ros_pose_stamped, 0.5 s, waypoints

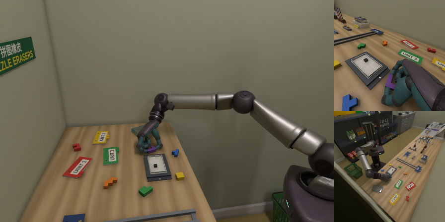R 670 58 0, -39 32 -86, 58 82 4, 21, tips 16 21 106, 17 71 107, 6 44 71, -10 40 63, -21 39 57. Base. Camera 361 713 512, 32 -85 -41, -93 -37 4
pose: {position: {x: 0.6699, y: 0.0576, z: -0.0002}, orientation: {x: -0.286, y: -0.922, z: -0.099, w: 0.240}}
gripper: {position: 0.0207}
thumb: {thumb_x: 0.0165, thumb_y: 0.0215, thumb_z: 0.1062}
index: {index_x: 0.0171, index_y: 0.0707, index_z: 0.1069}
middle: {middle_x: 0.0062, middle_y: 0.0436, middle_z: 0.0708}
ring: {ring_x: -0.0101, ring_y: 0.0404, ring_z: 0.0631}
little: {little_x: -0.0207, little_y: 0.0390, little_z: 0.0567}
base: {forward: 0.0000, left: 0.0000, turn_left: 0.000}

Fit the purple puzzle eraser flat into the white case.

pose: {position: {x: 0.6752, y: 0.0516, z: 0.0151}, orientation: {x: -0.260, y: -0.950, z: -0.068, w: 0.157}}
gripper: {position: 0.0060}
thumb: {thumb_x: 0.0175, thumb_y: 0.0292, thumb_z: 0.1042}
index: {index_x: 0.0179, index_y: 0.0627, index_z: 0.1049}
middle: {middle_x: 0.0062, middle_y: 0.0437, middle_z: 0.0649}
ring: {ring_x: -0.0100, ring_y: 0.0413, ring_z: 0.0577}
little: {little_x: -0.0210, little_y: 0.0402, little_z: 0.0527}
base: {forward: 0.0001, left: 0.0001, turn_left: 0.000}
